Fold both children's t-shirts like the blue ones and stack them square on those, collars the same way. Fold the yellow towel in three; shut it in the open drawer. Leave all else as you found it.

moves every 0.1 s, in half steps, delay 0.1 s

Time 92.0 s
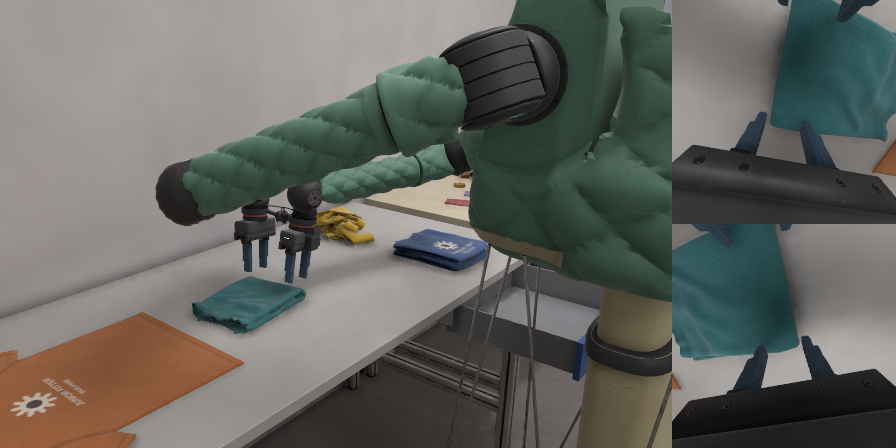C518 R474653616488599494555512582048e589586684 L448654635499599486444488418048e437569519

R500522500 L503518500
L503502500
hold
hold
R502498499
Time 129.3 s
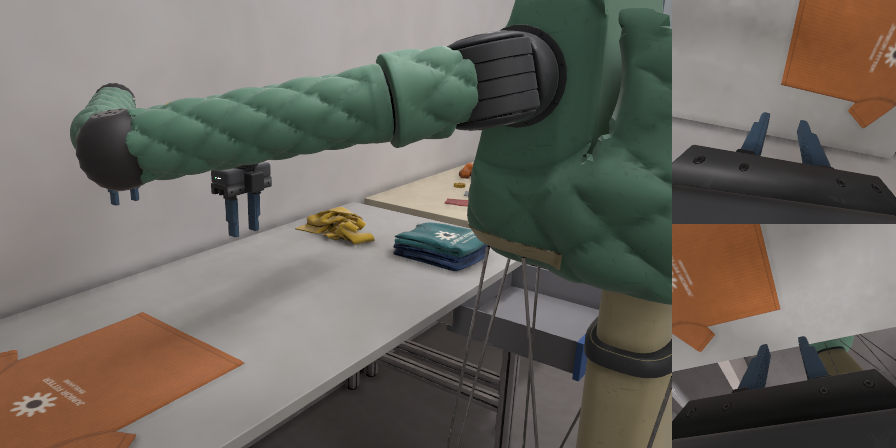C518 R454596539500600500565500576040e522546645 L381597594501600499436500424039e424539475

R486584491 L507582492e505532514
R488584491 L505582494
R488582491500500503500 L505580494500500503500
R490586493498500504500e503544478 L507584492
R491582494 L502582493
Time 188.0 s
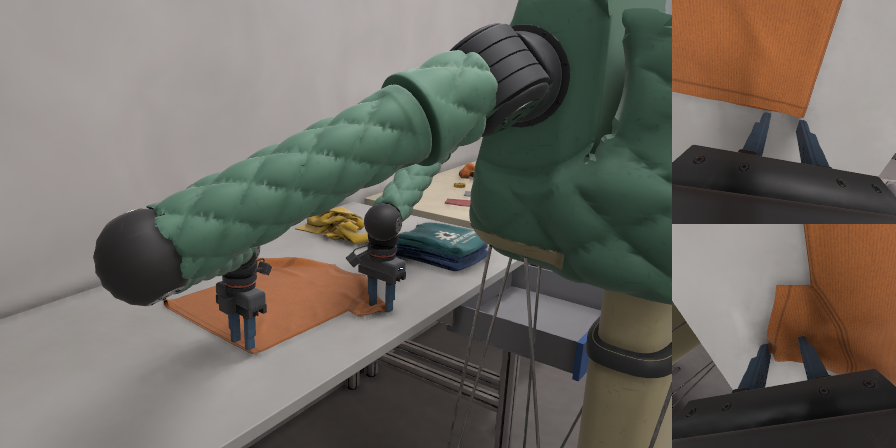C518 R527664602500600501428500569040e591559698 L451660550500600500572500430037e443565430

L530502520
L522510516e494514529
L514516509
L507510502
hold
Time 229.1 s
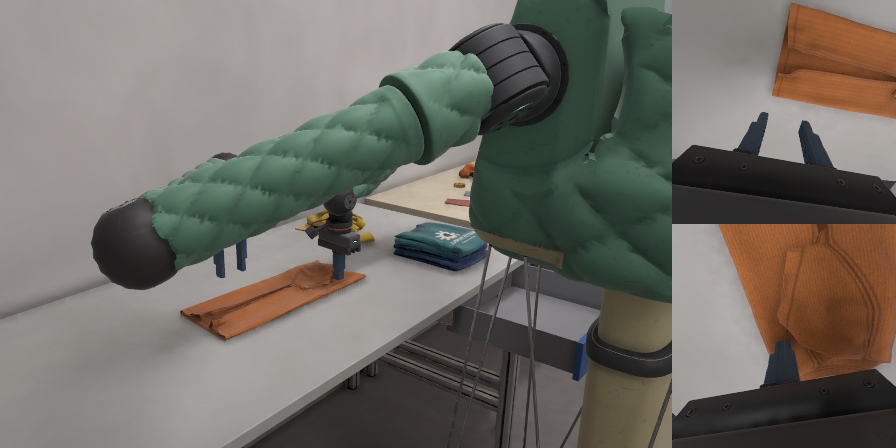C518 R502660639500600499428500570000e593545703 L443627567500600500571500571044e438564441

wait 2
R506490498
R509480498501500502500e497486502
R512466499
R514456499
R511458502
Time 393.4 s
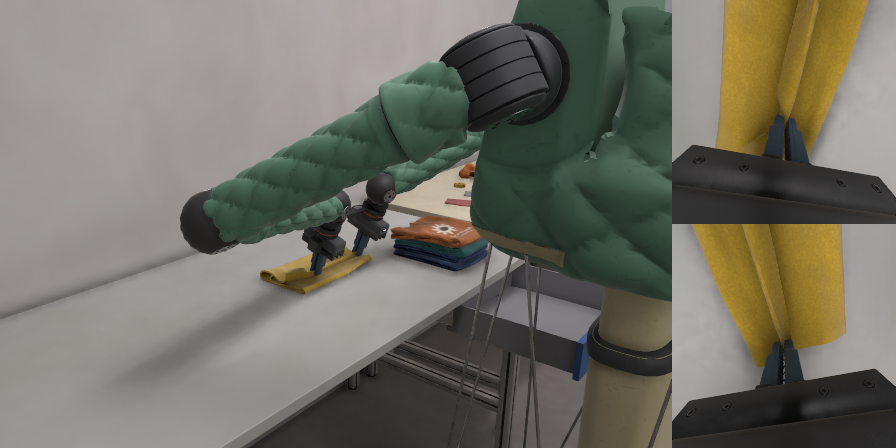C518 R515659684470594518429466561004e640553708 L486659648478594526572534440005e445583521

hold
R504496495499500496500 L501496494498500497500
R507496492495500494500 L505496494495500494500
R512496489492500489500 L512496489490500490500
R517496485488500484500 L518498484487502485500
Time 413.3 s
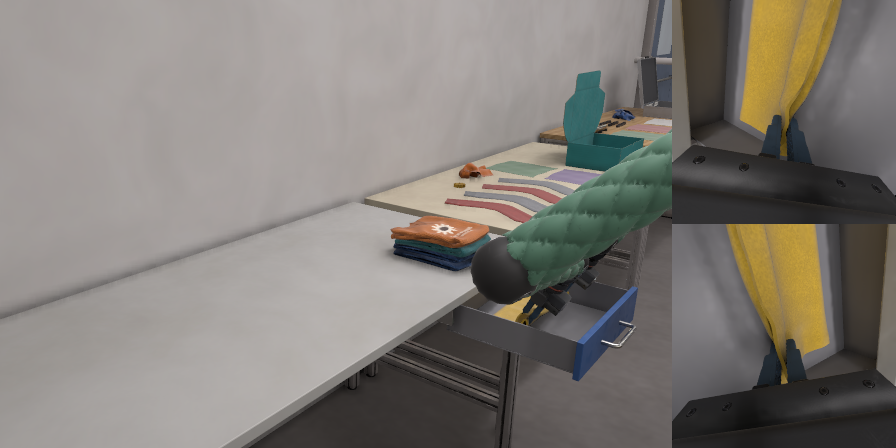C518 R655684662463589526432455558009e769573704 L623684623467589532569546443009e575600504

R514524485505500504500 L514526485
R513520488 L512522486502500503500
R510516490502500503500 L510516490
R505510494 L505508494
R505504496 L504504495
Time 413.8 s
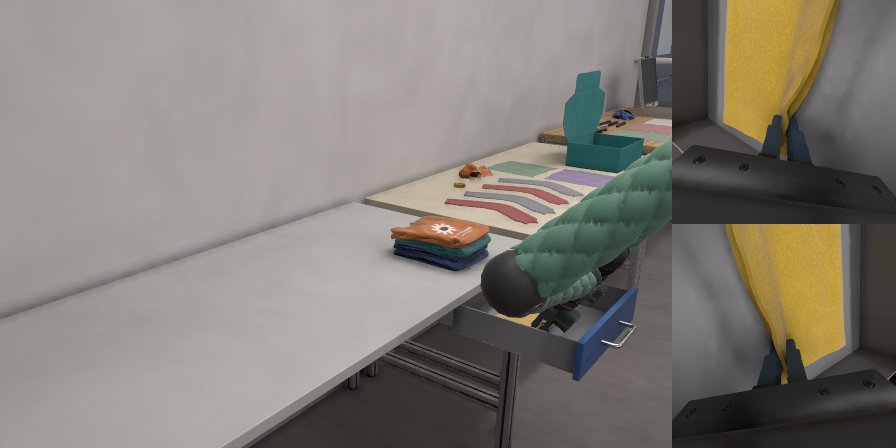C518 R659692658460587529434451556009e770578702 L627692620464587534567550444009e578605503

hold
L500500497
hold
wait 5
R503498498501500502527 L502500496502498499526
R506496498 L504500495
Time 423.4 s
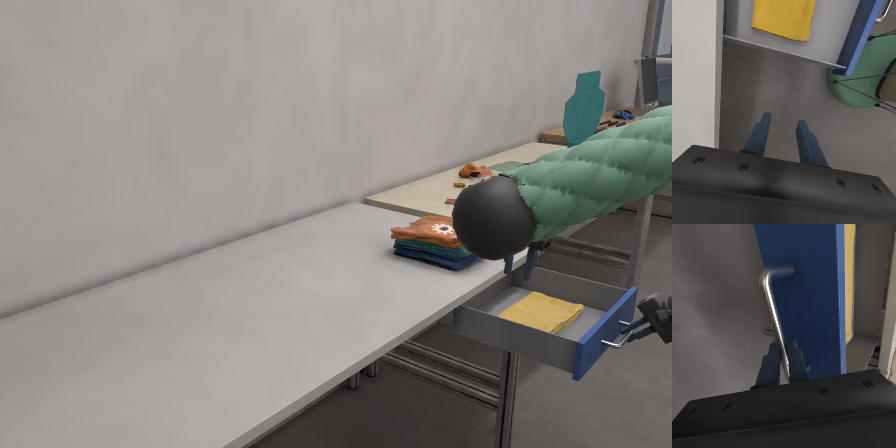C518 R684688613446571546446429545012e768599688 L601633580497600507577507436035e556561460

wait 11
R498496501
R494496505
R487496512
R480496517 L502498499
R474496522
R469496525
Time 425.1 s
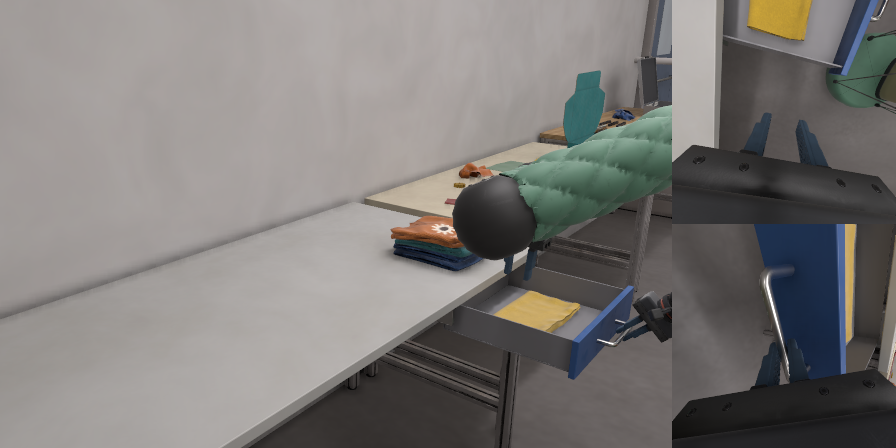C518 R681688615446571545445430545012e767598689 L601633580497600507577507436035e556561460

R464496529
R463496530
R463496530
R461494531
R459494533
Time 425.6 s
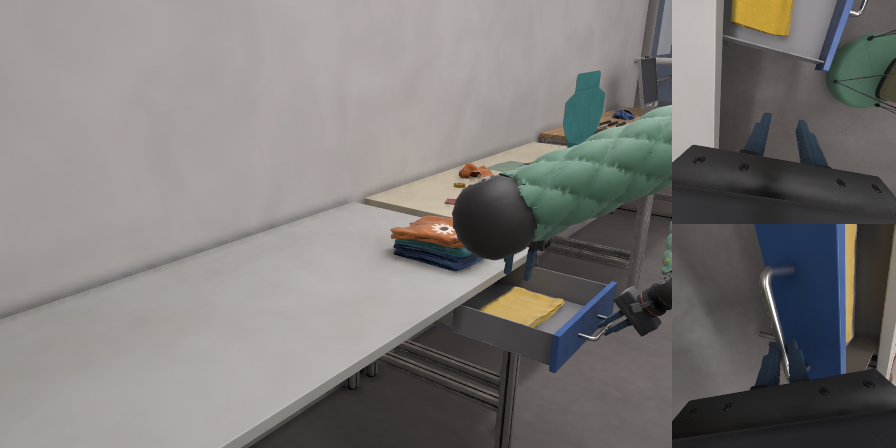C518 R672688622446571545445430546012e765596691 L601633580497600507577507436035e556561460

R461494531
R463494530
R463494530
R463494530
R463494530
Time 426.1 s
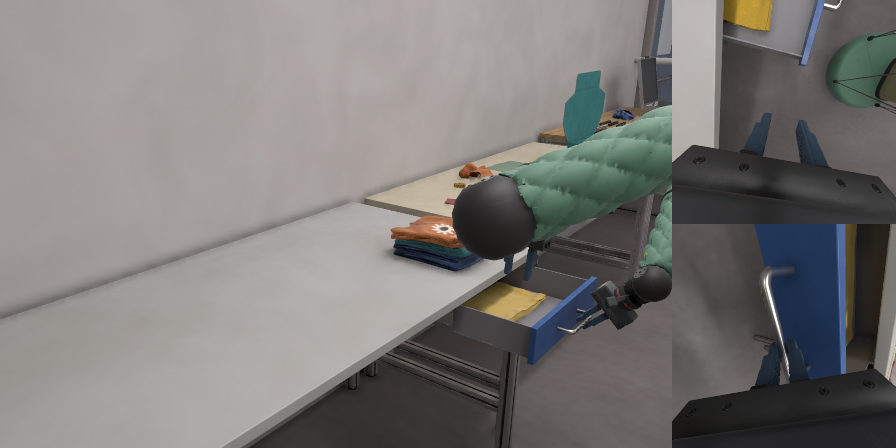C518 R661688631446571545445430546012e762593693 L601633580497600507577507436035e556561460

R461494531
R463494530
R463494530
R463494530
R464494529
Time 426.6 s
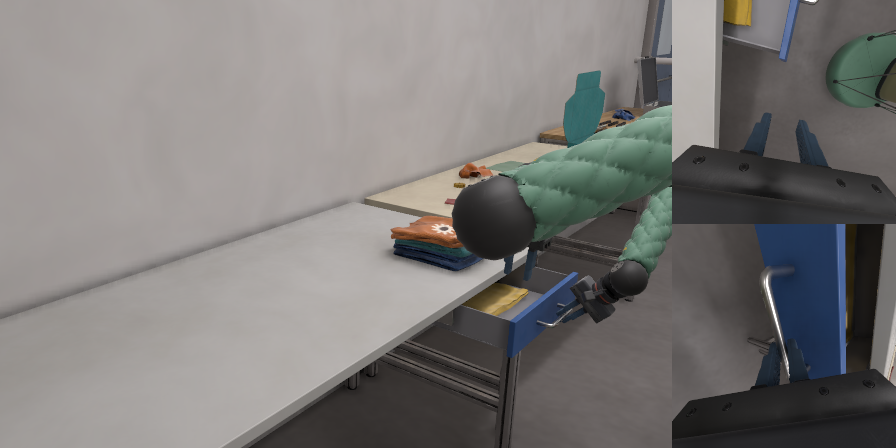C518 R651688640446571545445430546012e758591695 L601633580497600507577507436035e556561460

R464494529
R464494529
R463494530
R464494529
R466494528
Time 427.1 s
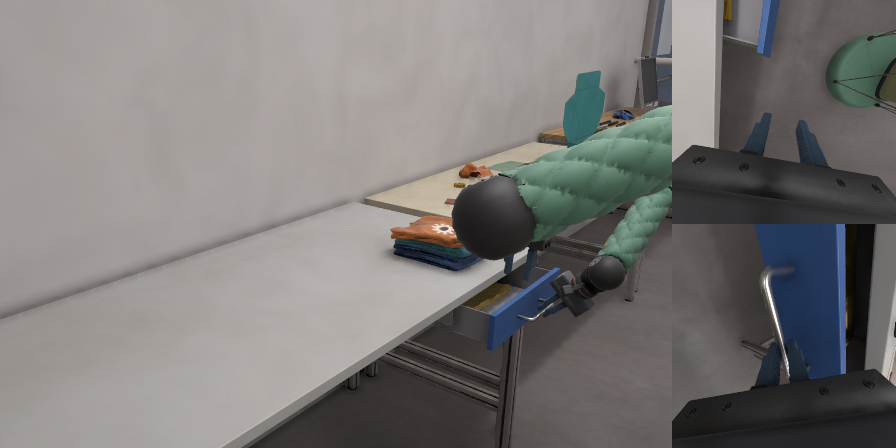C518 R641688649446571545445430546012e754589696 L601633580497600507577507436035e556561460

R469494525
R474494519
R479494515
R486494511
R490494507
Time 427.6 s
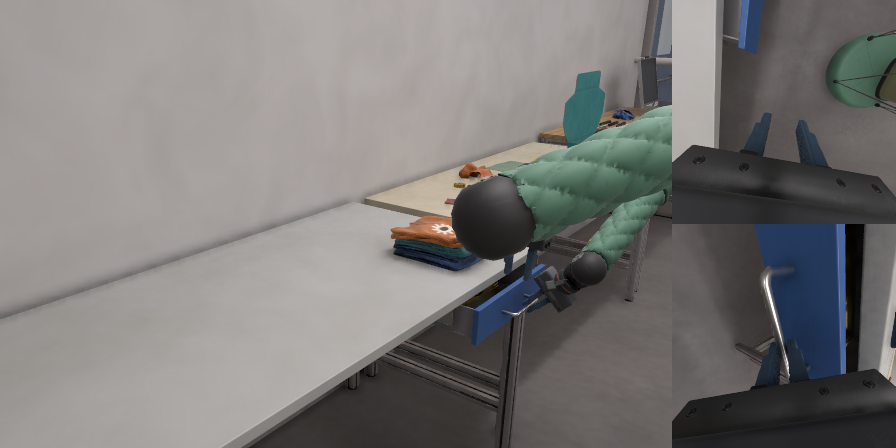C518 R633688656446571545445430546012e751588696 L601633580497600507577507436035e556561460

R494494502
hold
R500494497
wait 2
R499494498
R496494501
R492494503
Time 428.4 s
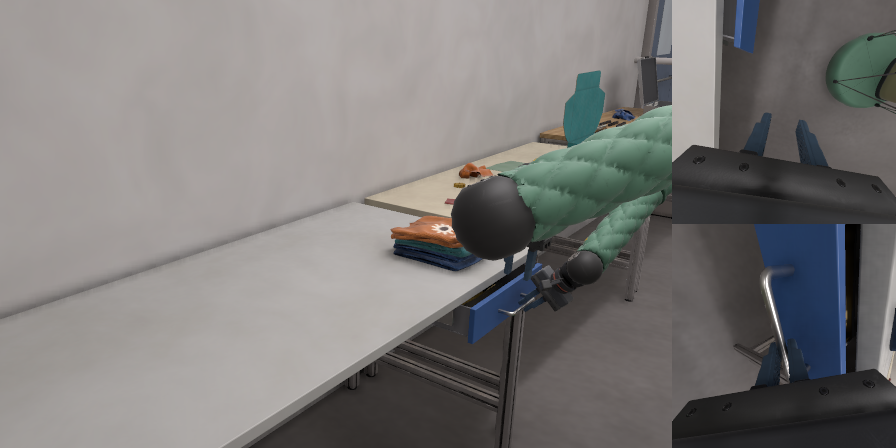C518 R631688657446571545445430545012e750588696 L601633580497600507577507436035e556561460

R491494504
R491494504
R491494504
R491494504
R491494504
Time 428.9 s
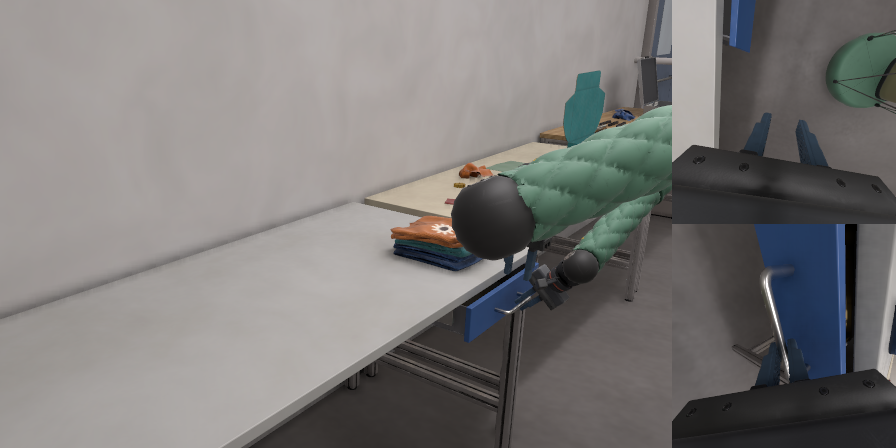C518 R629688659446571545445430545012e749587696 L601633580497600507577507436035e556561460

R491494504
R491494504
R491494504
R491494504
R492494503
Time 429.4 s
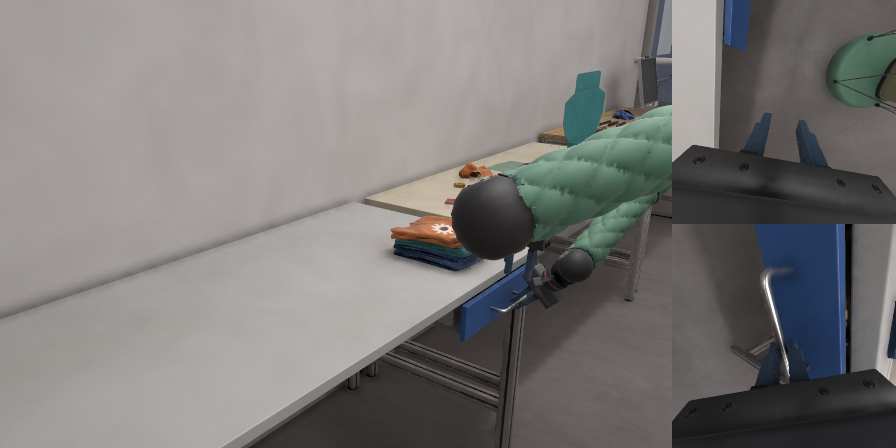C518 R626688661446571545445430545012e748587696 L601633580497600507577507436035e556561460

R492494503e484494502
R491494504e483496500
R489494506
R491494504
R491494504
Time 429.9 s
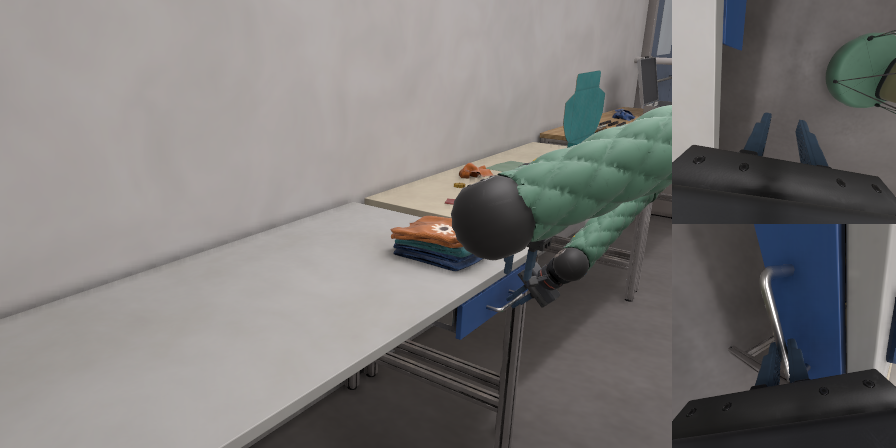C518 R624688663446571545445430545012e746586697 L601633580497600507577507436035e556561460

R491494504
R491494504
R491494504
R488494507
R502496499
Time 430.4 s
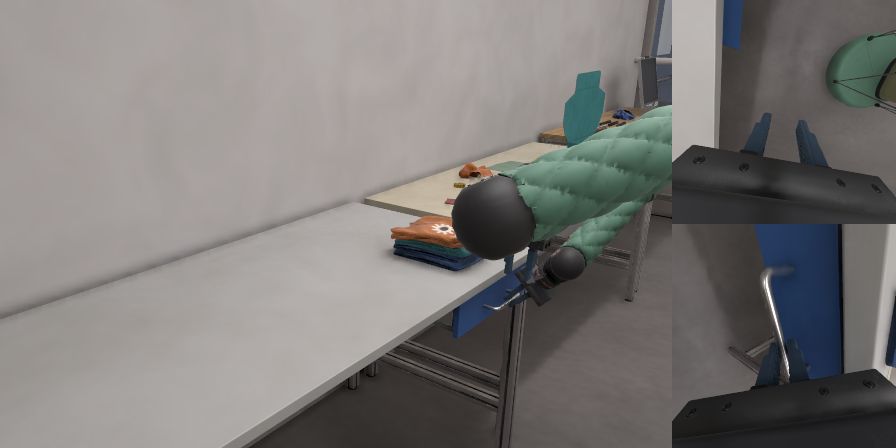C518 R623688664447571545445430546012e745586697 L601633579497600507577507436035e556561460

hold
hold
hold
hold
hold
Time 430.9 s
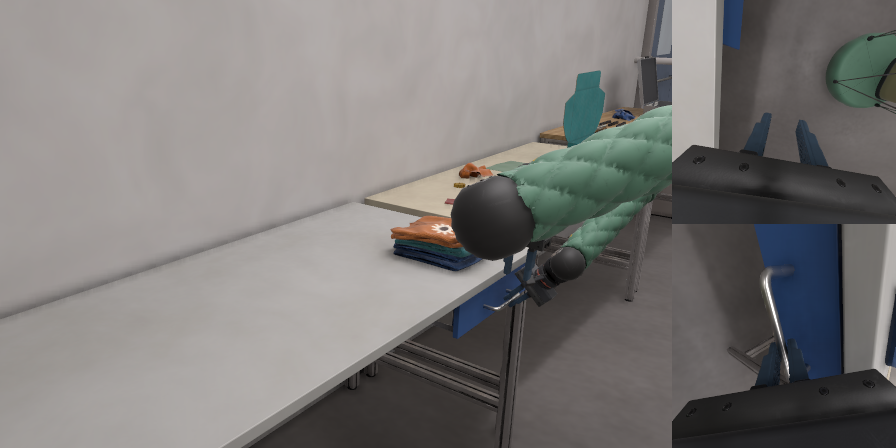C518 R623688664446571545445430545012e745586697 L601633580497600507577507436035e556561460

R502496499500500500500
hold
hold
hold
R502496499500500500516
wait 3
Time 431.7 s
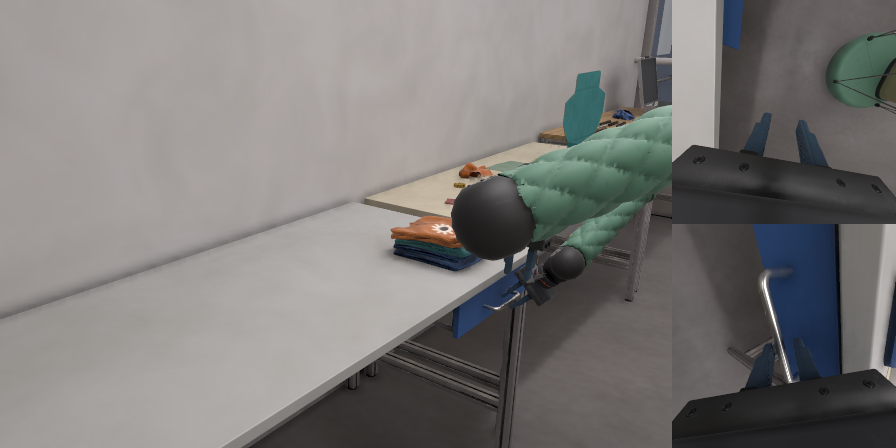C518 R622688664446571545445430545028e745586697 L601633579497600507577507436035e556561460

hold
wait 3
R505492496
R510486493501500502500
R516478488
R524470482
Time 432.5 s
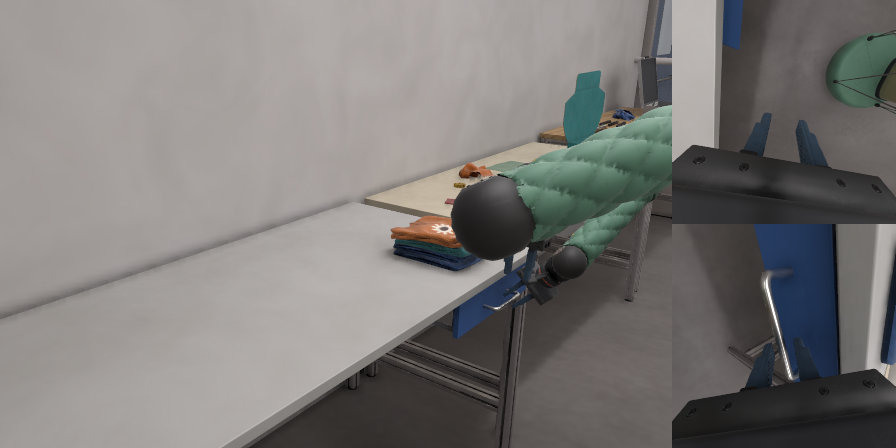C518 R624686663446571546446429545028e746586697 L601633579497600507577507436035e556561460

R531462477498500501500
R535458477497500500500
R537454480498500497500e518476514
R540452483496500495500e517472517
R541454485496500495500e522474516
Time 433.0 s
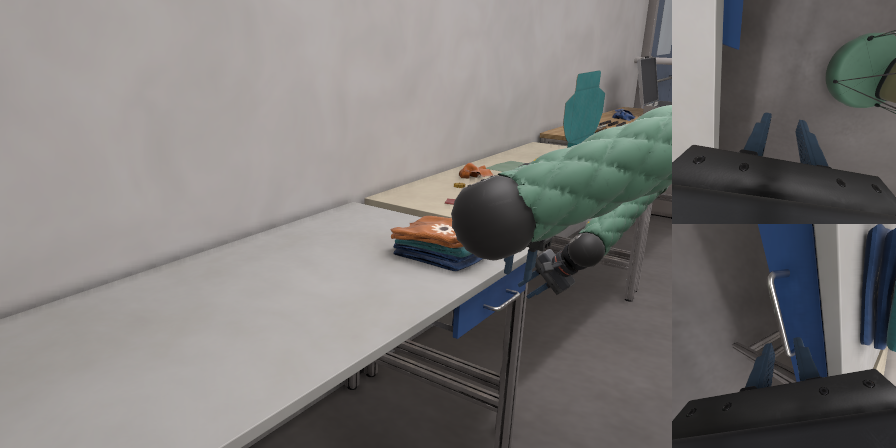C518 R632675657447572544445431546028e753582700 L601633579497600507577507436035e556561460

R542454489496500495500e525474514
R540452490495500494500e525470514
R542456494494500492500e525468514
R544456495491500492500e528466514
R545456497492500493500e531466515
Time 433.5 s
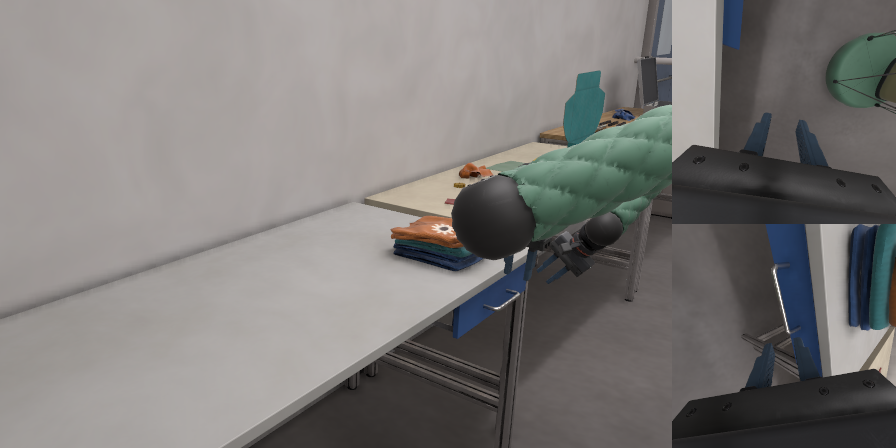C518 R644664655451577541441437550028e761574704 L601633579497600507577507436035e556561460

R547454500494500492500
R546456501494500492500
R545456504494500492500
R548458507494500492500
R542464506494500492500
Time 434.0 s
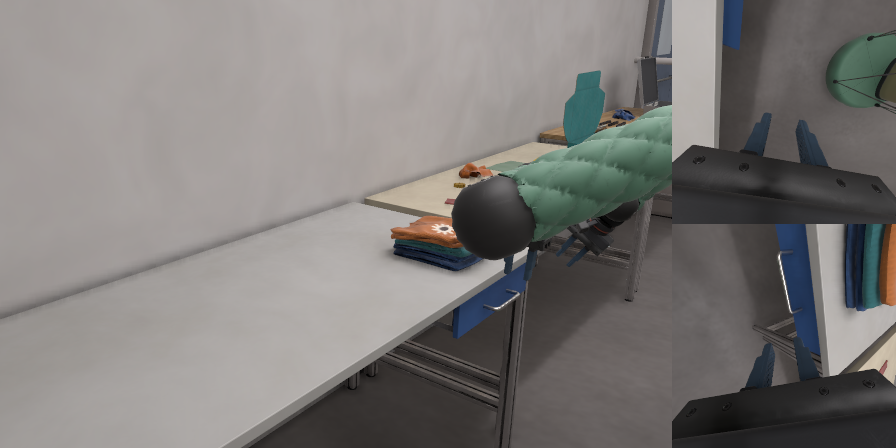C518 R657652655457583535436445553028e773564707 L601633580497600507577507436035e556561460

R535470507495500494500
R524478505
R515486504498502497500
hold
R502496499500500500500
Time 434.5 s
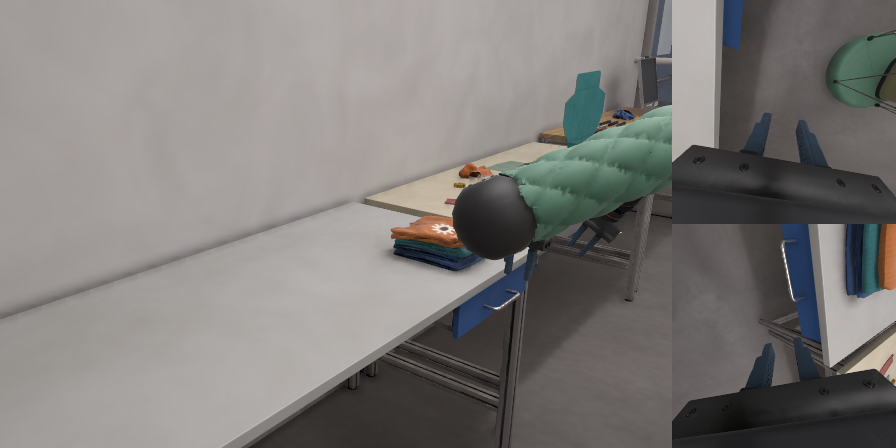C518 R663646657461586533434450556028e781557709 L601633580497600507577507436035e556561460

hold
hold
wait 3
R499500498
hold
R500498497
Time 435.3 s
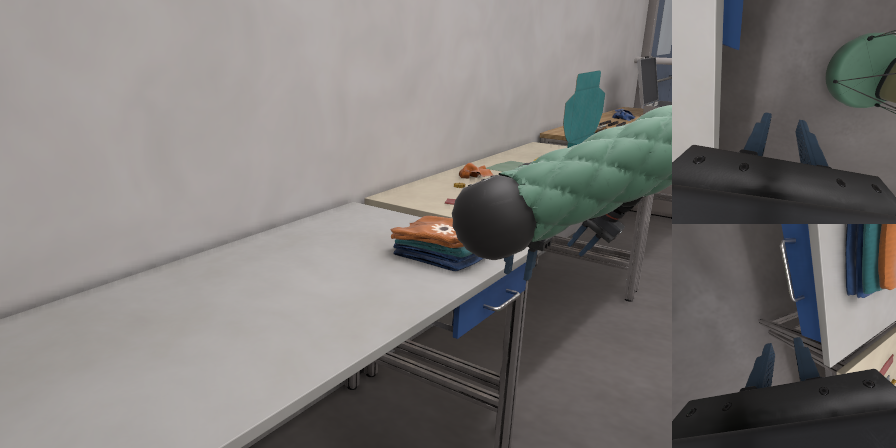C518 R663646657461586533434449556028e781557708 L601633580497600507577507436035e556561460

hold
hold
R509490496499500498540 L505494494500500500540
R518480494498500497540 L507490490500500500540
R525472494498500497540e511476504 L509486486500500500540
R530468493498500497540 L510484483500500500540
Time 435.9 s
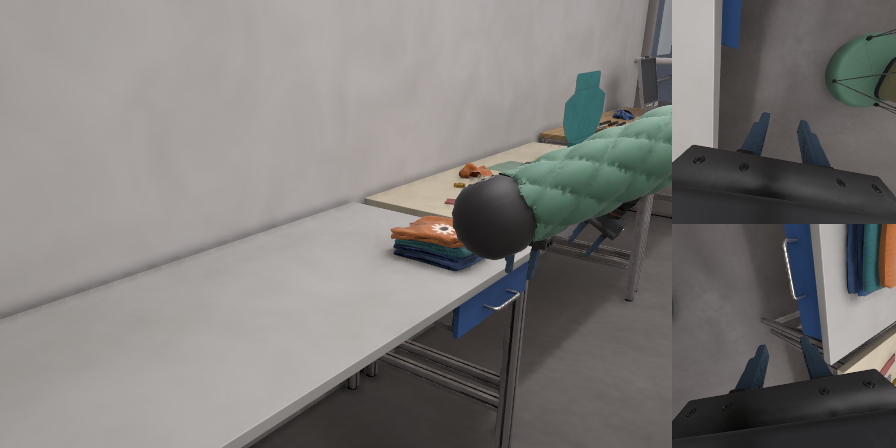C518 R666644656462587531433451556056e783556709 L602632578497600507577507436050e556561459

R531468492496500495540 L511484482500500500540
R530470490496500495526 L513486483500500500533
R527472493496500495500 L509486486
R520478493 L507488490
R510488497499500498500 L505494494
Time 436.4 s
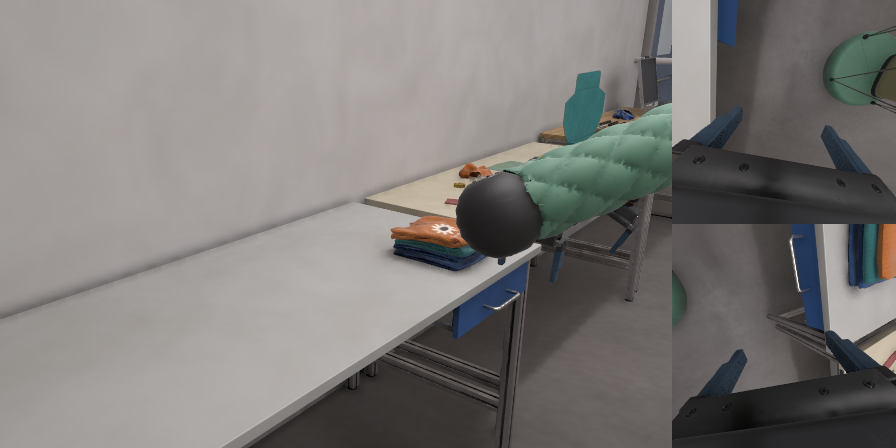C518 R673636655466589529431455558110e789550709 L605629574497600507577507436110e556559456

hold
L500498497
hold
R502496496
hold
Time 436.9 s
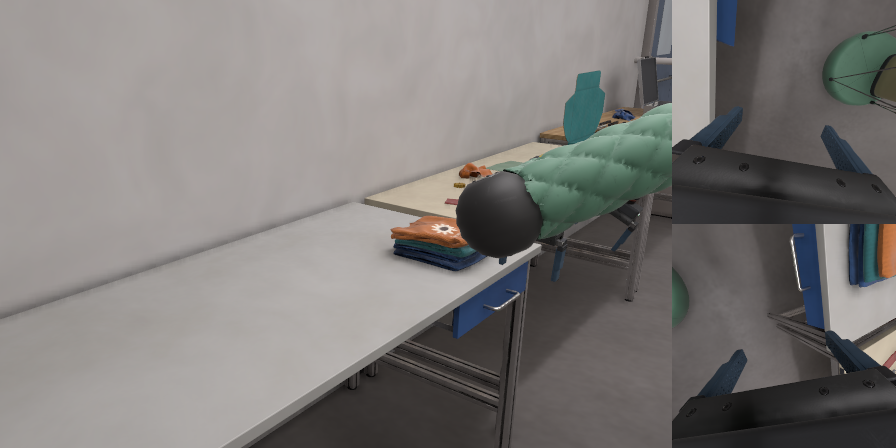C518 R674635655466590528431456558110e790549709 L605628574497600507577507436110e556559455

L500498497
R502498499 L499498496
hold
hold
hold
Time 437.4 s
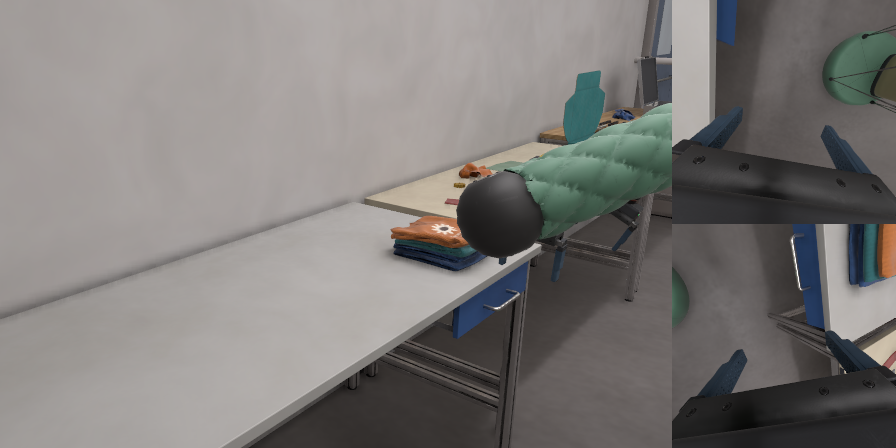C518 R674635655466590528431456558110e791549709 L605628574497600507577507436110e556559455

hold
hold
hold
hold
hold
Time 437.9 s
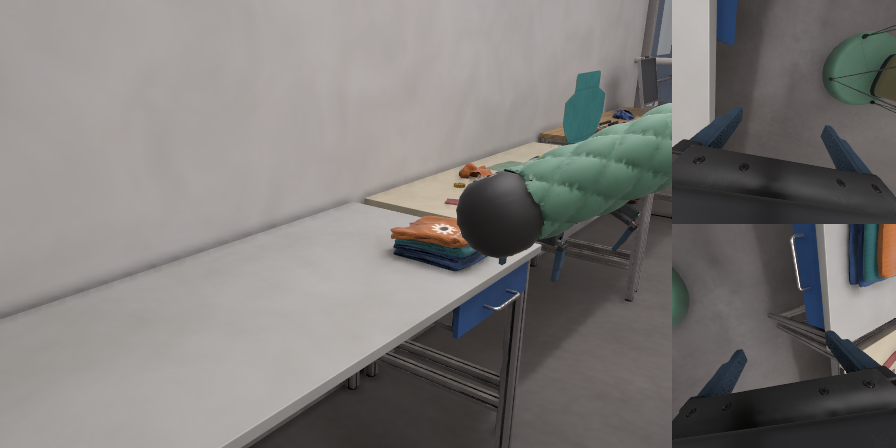C518 R674635655466590528431456558110e791549709 L605628574497600507577507436110e556559455

hold
hold
hold
hold
hold
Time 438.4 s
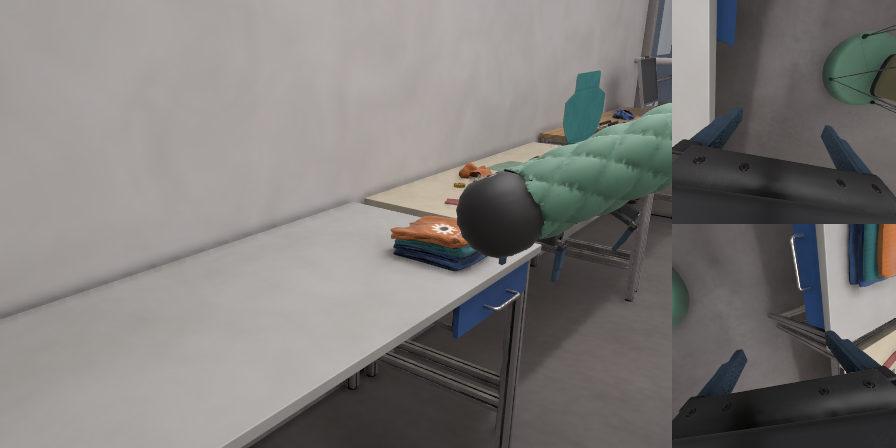C518 R674635655466590528431456558110e791549709 L605628574497600507577507436110e556559455

done
